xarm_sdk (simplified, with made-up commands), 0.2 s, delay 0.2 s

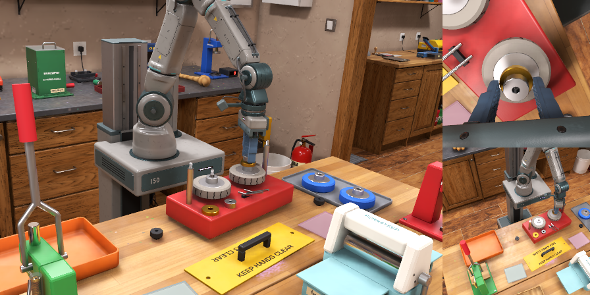R 424 83 144, 1 0 -100, -91 42 -1, 41. Base. Camera 1319 -788 599, -72 61 -33, 63 77 7
arm.set_servo_cartesian([423.8, 82.6, 143.7, -179.5, 0.0, -114.8])
arm.set_gripper_position(315)
base.move(0.0, 0.0, 0.0)

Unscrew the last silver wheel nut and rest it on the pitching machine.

arm.set_servo_cartesian([423.5, 82.0, 143.4, -179.6, 0.4, -146.6])
